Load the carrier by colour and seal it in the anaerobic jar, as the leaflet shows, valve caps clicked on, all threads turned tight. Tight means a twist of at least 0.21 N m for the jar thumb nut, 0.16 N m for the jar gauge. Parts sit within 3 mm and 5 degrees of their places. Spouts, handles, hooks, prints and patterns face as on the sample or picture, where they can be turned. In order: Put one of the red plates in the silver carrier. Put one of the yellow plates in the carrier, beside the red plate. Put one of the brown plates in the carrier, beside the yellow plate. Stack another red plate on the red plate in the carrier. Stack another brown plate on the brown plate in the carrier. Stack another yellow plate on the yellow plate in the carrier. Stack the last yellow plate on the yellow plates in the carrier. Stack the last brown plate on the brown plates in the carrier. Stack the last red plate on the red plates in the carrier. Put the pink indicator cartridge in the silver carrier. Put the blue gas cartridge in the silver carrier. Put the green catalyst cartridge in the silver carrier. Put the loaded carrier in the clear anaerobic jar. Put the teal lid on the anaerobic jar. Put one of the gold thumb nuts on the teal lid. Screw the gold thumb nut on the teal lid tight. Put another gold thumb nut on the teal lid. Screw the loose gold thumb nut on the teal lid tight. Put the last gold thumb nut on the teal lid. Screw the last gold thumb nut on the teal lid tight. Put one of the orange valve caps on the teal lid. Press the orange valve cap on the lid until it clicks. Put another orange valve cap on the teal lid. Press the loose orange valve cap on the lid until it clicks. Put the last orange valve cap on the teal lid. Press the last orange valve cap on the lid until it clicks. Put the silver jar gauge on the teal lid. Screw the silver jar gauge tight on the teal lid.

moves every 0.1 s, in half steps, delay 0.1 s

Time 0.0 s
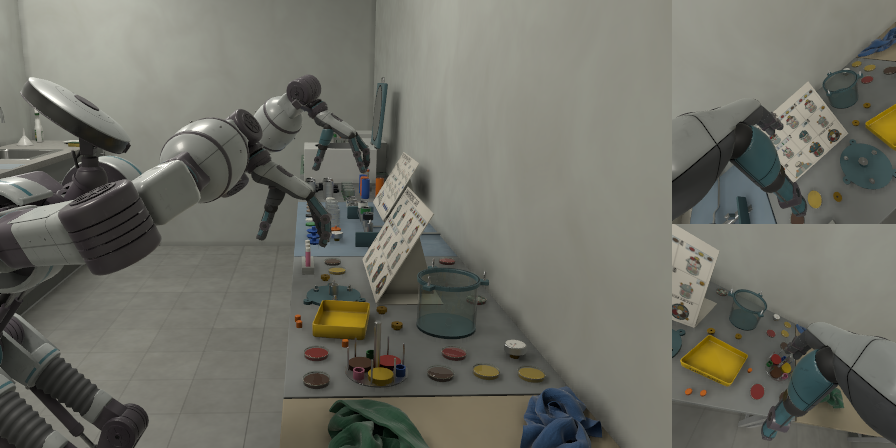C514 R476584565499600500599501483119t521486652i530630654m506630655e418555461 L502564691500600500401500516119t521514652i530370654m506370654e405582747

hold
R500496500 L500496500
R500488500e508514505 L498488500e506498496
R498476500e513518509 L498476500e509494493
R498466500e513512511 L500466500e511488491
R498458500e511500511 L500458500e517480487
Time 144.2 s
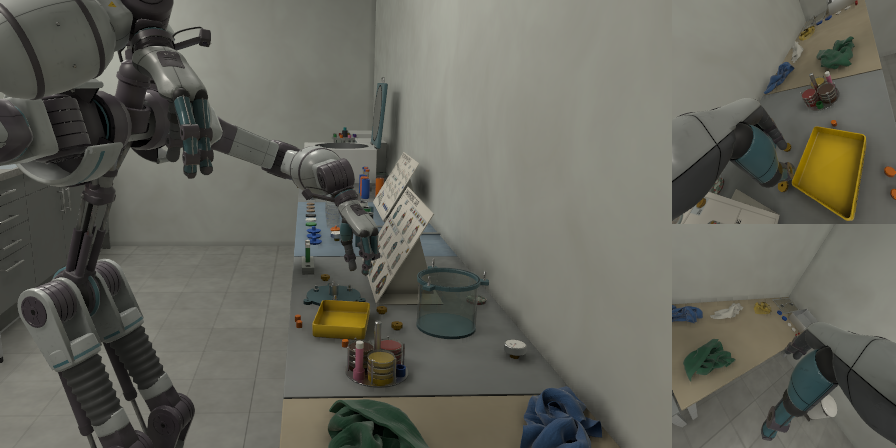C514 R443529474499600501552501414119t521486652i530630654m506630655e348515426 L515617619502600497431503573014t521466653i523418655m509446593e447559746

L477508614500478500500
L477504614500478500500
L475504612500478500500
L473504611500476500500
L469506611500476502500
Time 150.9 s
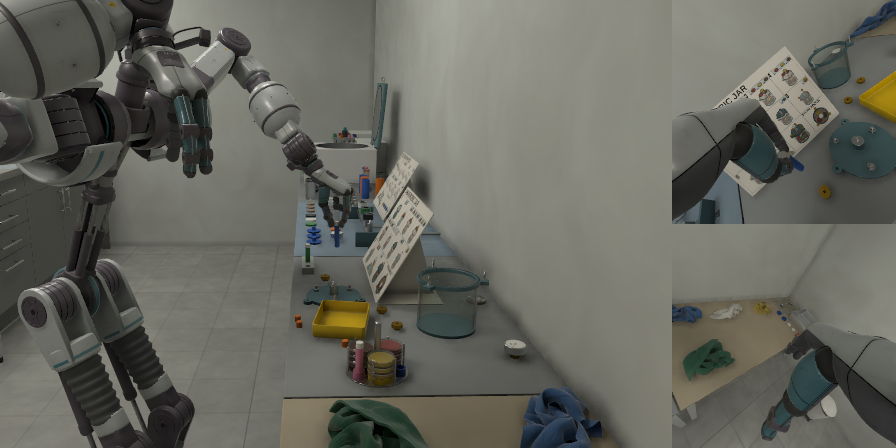C514 R443529474499600500552501414119t521486652i530630654m506630655e348515426 L503607685504600499403504523002t521458653i524428655m509444579e413481756

L554504395498514498500
L550504396500514500500
L546502400500514498500
L535502415500512498500
L527500436498508498500e527624508
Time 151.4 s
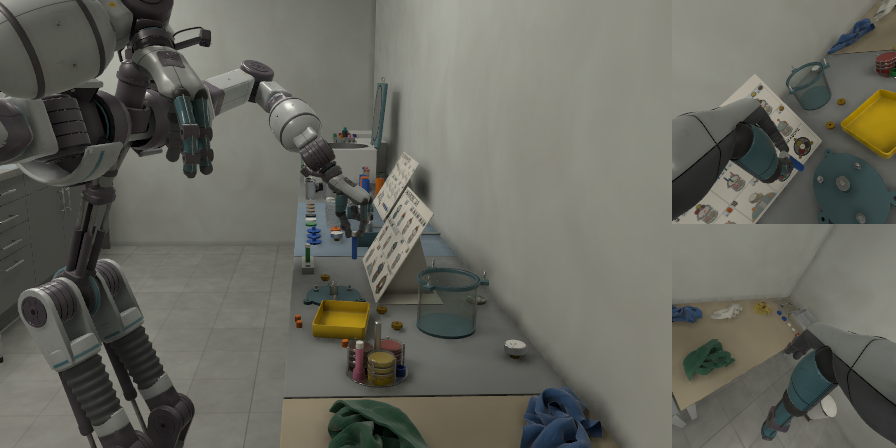C514 R443529474499600500552501414119t521486652i530630654m506630655e348515426 L515608659504600499406504535002t521458653i524428655m509444579e430510758

L522500450498506498500e514630503
L518502454500506498500t502488497e506652498
L518504448500506500500e511666485
L521502442500506500500e521662468
L525504432500508500500
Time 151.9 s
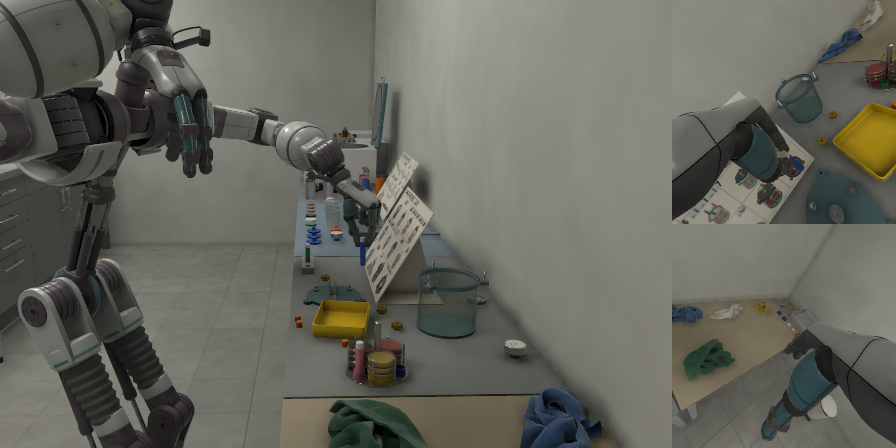C514 R443529474499600500552501414119t521486652i530630654m506630655e348515426 L520608646504600498408504540002t522458653i524428655m509444579e434548756

L524502426500510498500
L527502412500512498500
L530504395500514500500
L531504383500514500500
L530502379500514498500
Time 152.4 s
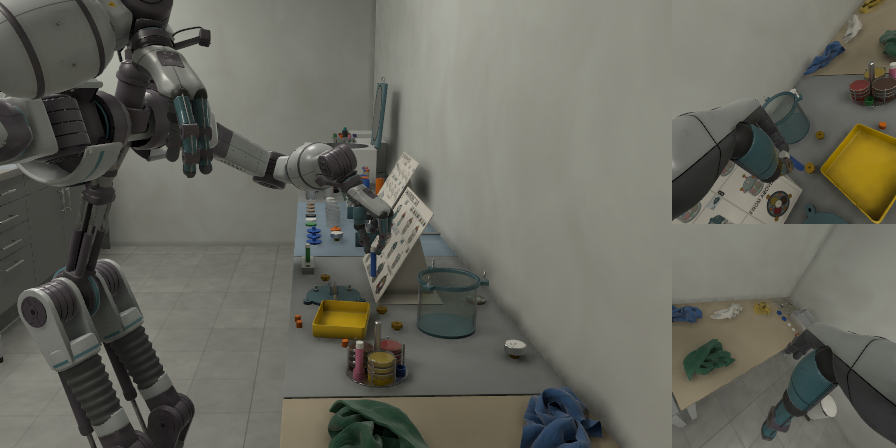C514 R443529474499600500552501414119t521486652i530630654m506630655e348515426 L526609625503600498413504548002t522458653i524428655m509444579e445575741

L526504379500514498500
L522504382500514498500
L520504382500514500500
L518502382500514500500
L516504380500514498500
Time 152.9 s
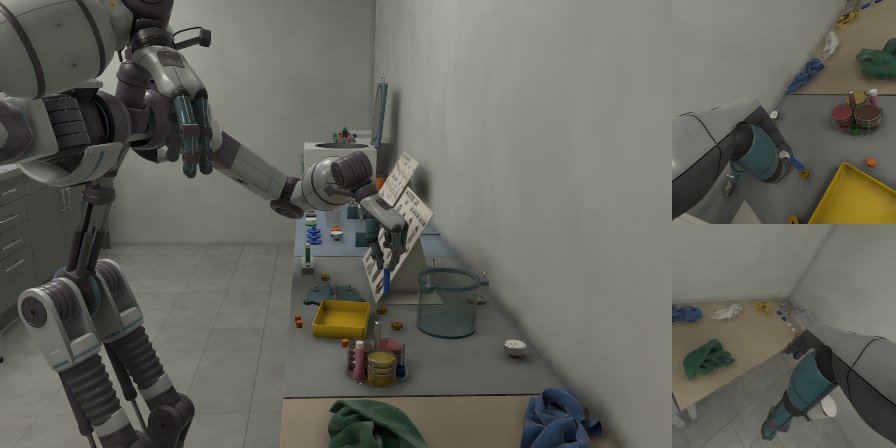C514 R443529474499600500552501414119t521486652i530630654m506630655e348515426 L533610594503600498419504559002t522458653i524428655m509444579e463593713

L514504380500514498500
L510504381500514498500
L508502379498514498500e542508400
L504504379498514500500
L504506381498514500500
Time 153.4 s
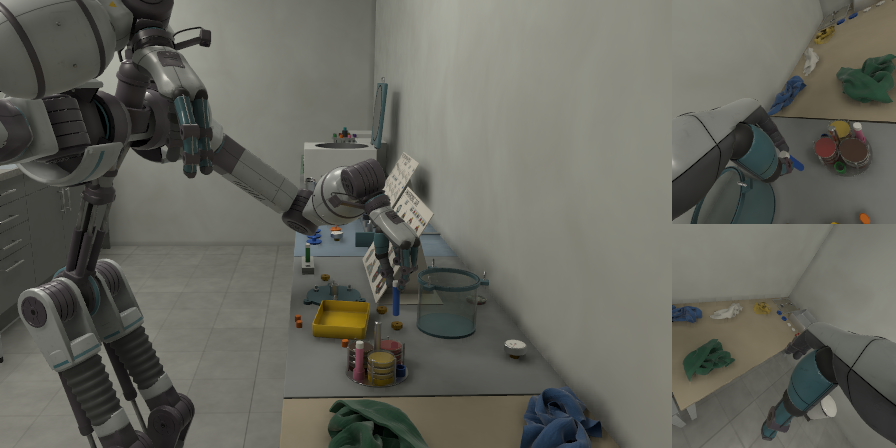C514 R443529474499600500552501414119t521486652i530630654m506630655e348515426 L536611560503600497428504570002t522458653i524428655m509444579e478598680

L501514392500514498500
L500518404500512498500
L498520428498508498500
L500516454498504500500
L500512480498502500500
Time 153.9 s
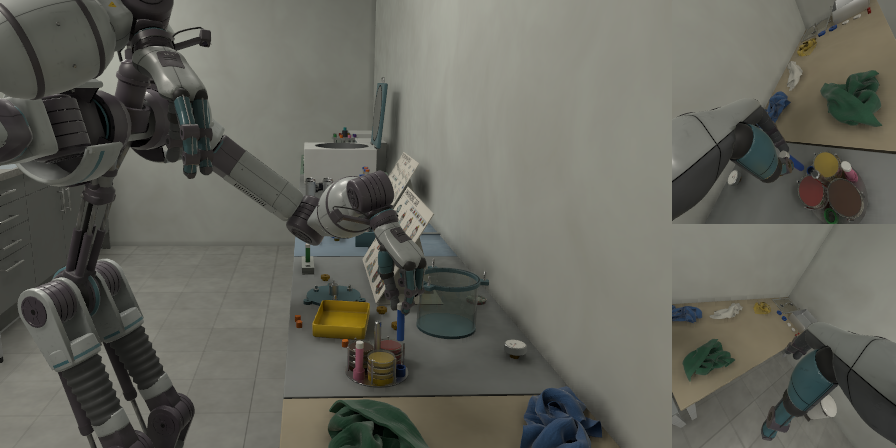C514 R443529474499600500552501414119t521486652i530630654m506630655e348515426 L536615539503600497435504576002t522458653i524428655m509444579e482599663

L500504494
hold
hold
hold
hold
hold
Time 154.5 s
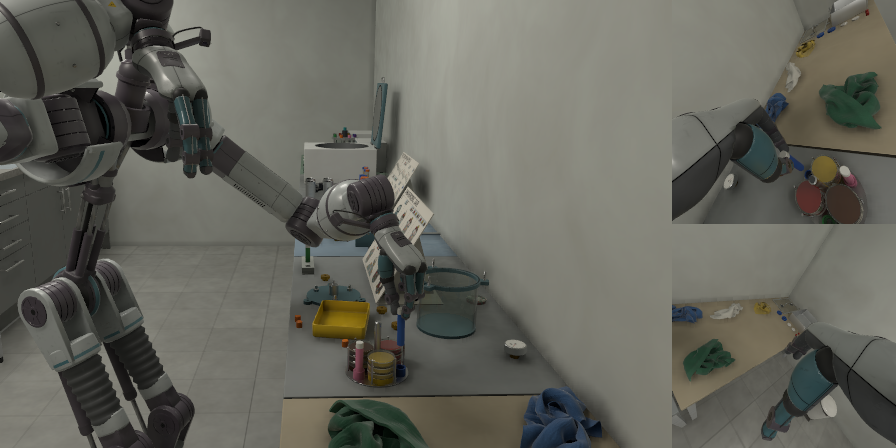C514 R443529474499600501552501414119t521486652i530630654m506630655e348515426 L536616537503600496435505576002t522458653i524428655m509444579e482600661

L502514500
L502528500502500502500
L502542500
L504544500502500502500
L504542500504500502500
L502532500
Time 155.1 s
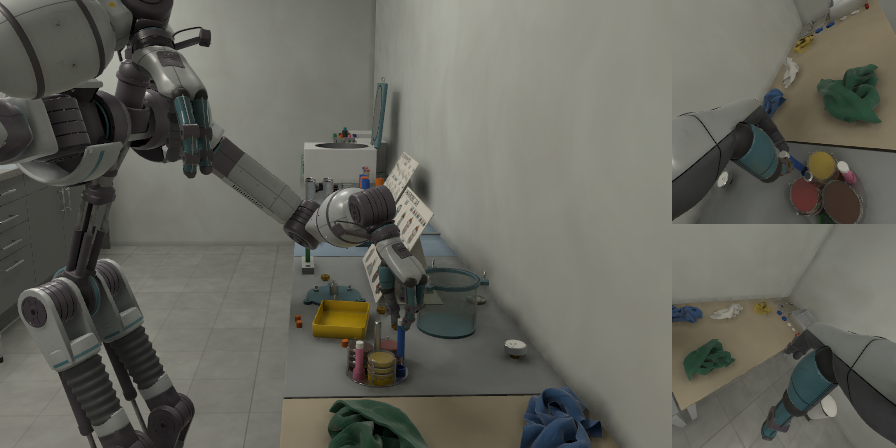C514 R443529474499600500552501414119t521486652i530630654m506630655e348515426 L537625537501600498435502576002t522458653i524428655m509444579e480603660

L500516500
L500508500t503488497i501511497
hold
hold
hold
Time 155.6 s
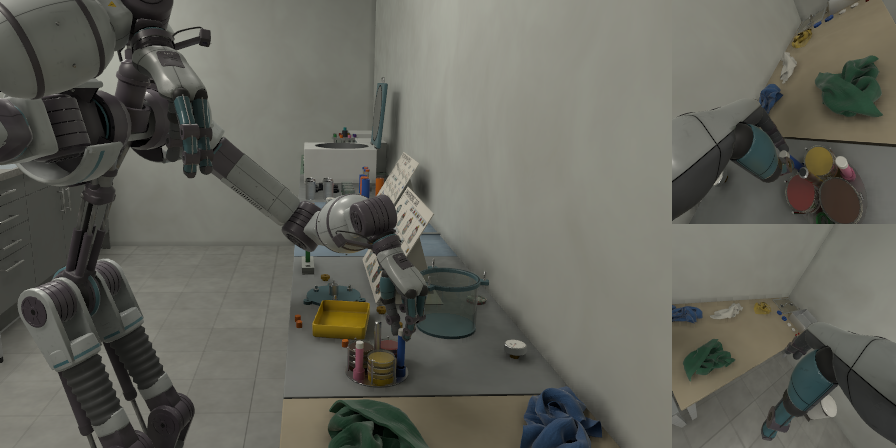C514 R443529474499600500552501414119t521486652i530630654m506630655e348515426 L537628537501600499435501576001t523457653i524427655m509444579e479603660

L500504500
L500508500
L498512500
L498510500
L500510500
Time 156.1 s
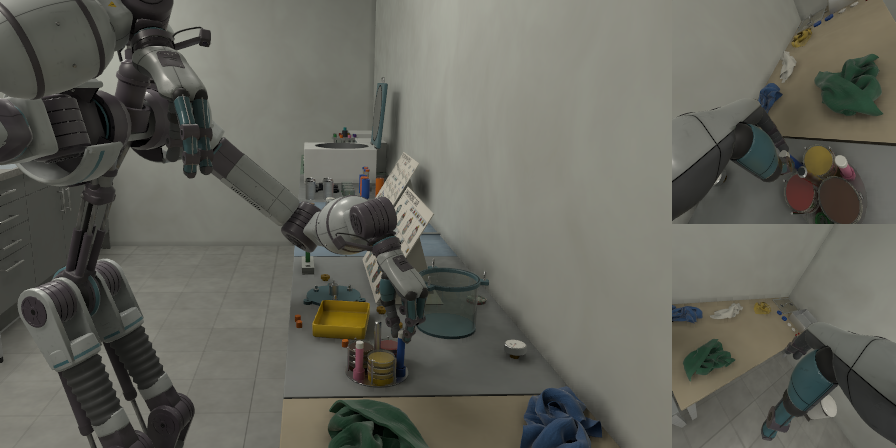C514 R443529474499600500552501414119t521486652i530630654m506630655e348515426 L537630537501600499435501576001t523457653i524427655m509444579e478604660

L502510500t500489497i502513496
L500512500
L500512500
L500510500
L500510500
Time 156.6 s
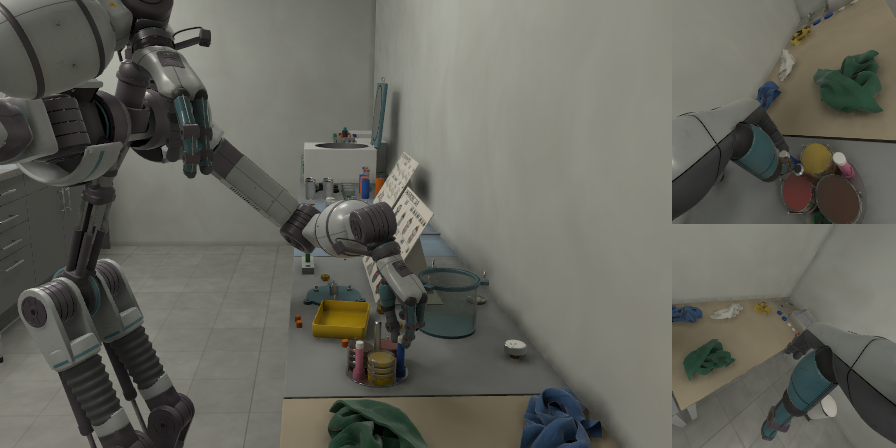C514 R443529474499600500552501414119t521486652i530630654m506630655e348515426 L537633537501600499435501576002t522458653i524427655m509444579e478605660

L498512500
L498512500
hold
L500500500
hold
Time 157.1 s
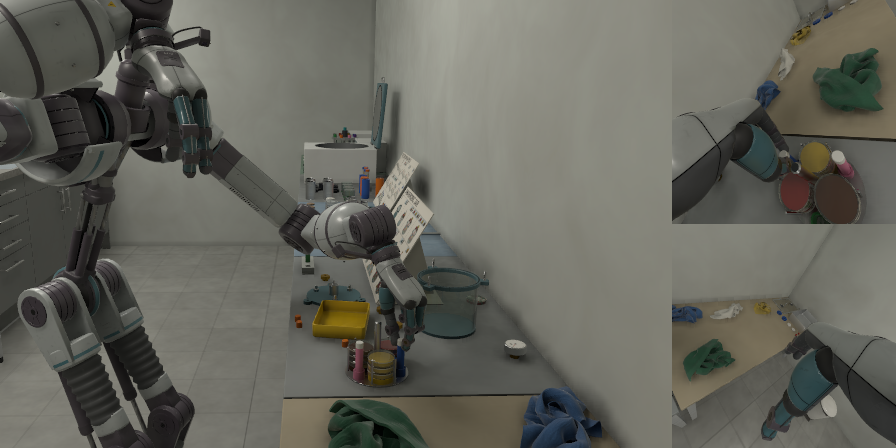C514 R443529474499600500552501414119t521486652i530630654m506630655e348515426 L537634537502600499435502576001t522458653i524427655m509444579e477605660

hold
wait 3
Lt500494498i501506498
Lt500499500i500501500
Lt500501500i500499500
hold
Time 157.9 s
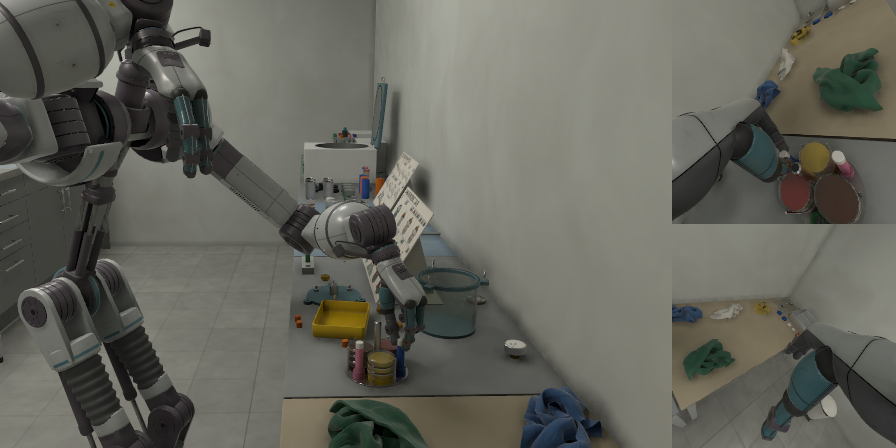C514 R443529474499600500552501414119t521486652i530630654m506630655e348515426 L537634537501600499435502576004t522459654i524426656m509444579e477605660

Lt500501500i500499500
Lt500501500i500499500
Lt500505500i499495500m500500501
Lt500508499i499492499m500499504
Lt499505500i499494500m500500506
Li500497500m500501510
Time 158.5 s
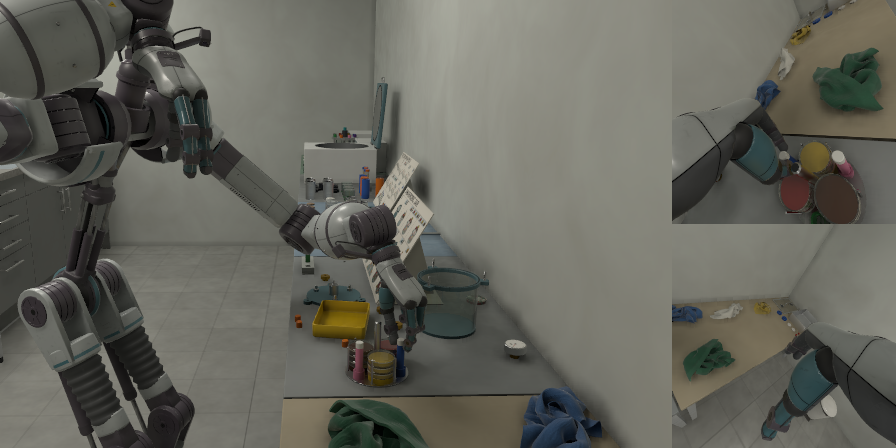C514 R443529474499600500552501414119t521486652i530630654m506630655e348515426 L537634537501600499435501576013t522465653i523420655m509444581e477605660

hold
Lt500499500m499499504
Lm499500503
hold
hold
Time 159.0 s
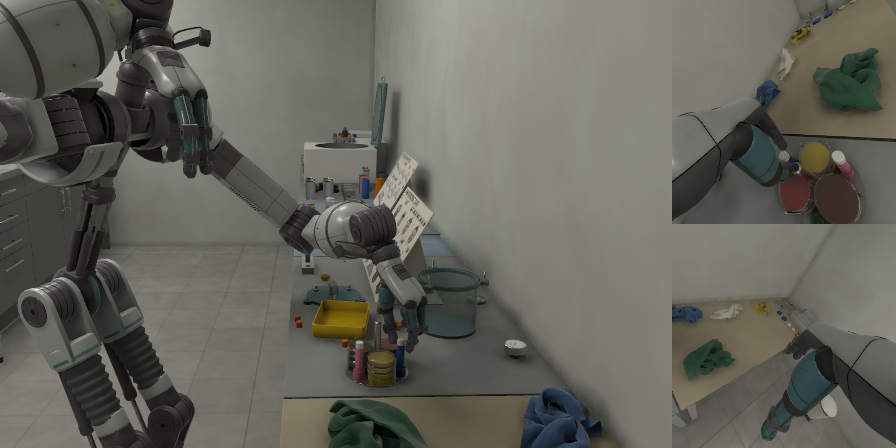C514 R443529474499600500552501414119t521486652i530630654m506630655e348515426 L537634537501600499435501576014t521465653i523418655m508445591e477605660

L500490500m500500502
L500480500
L500474500
L500478500
L500486500
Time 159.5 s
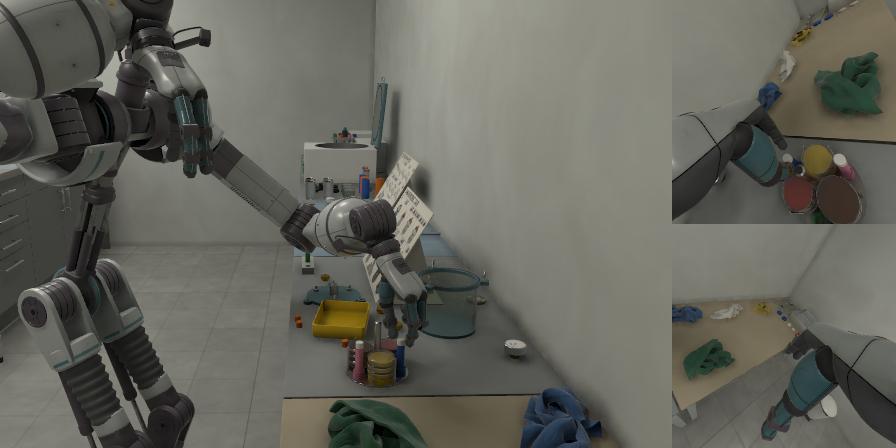C514 R443529474499600500552501414119t521486652i530630654m506630655e348515426 L537629537501600499435502576013t521465653i523418655m508445593e478604660

hold
hold
hold
Le513484509
L500498500e530460522
Le541440531
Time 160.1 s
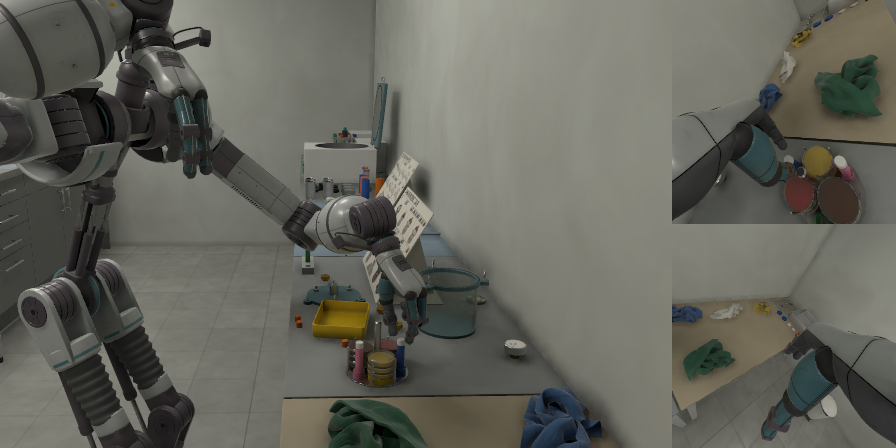C514 R443529474499600500552501414119t521486652i530630654m506630655e348515426 L537629537501600499435501576013t521465653i523418655m508445593e479603661

Le543434531
Le542432529
L500502500e540430525
Le538428521
Le536428517
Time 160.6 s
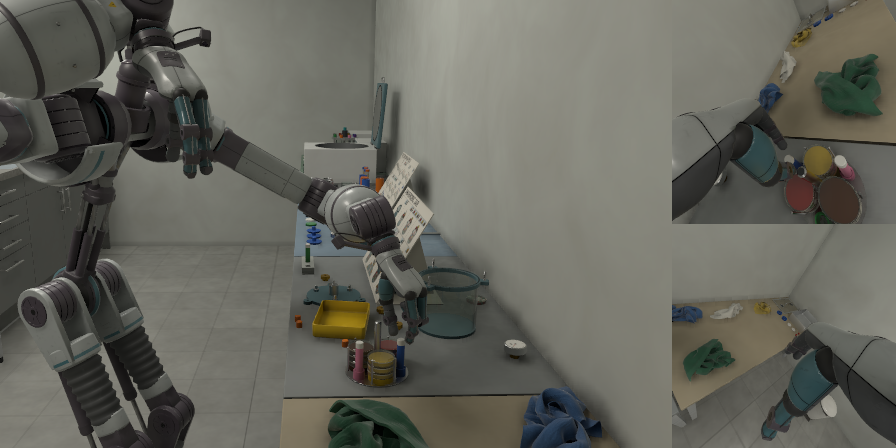C514 R443529474499600500552501414119t521486652i530630654m506630655e348515426 L537629537502600499435502576013t521465653i523418655m508445593e492583669

Le533428513
Le531428510
Le529426506
Le528426502
Le526424498
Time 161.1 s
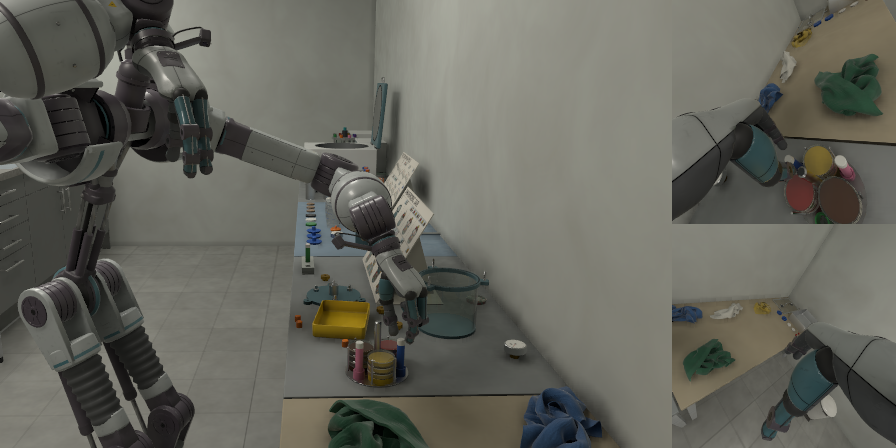C514 R443529474499600500552501414119t521486652i530630654m506630655e348515426 L537629537502600499435502576013t521465653i523418655m508445593e500564671

L500500500e524426496
Le521424492
Le519426488
Le517424485
Le516424481
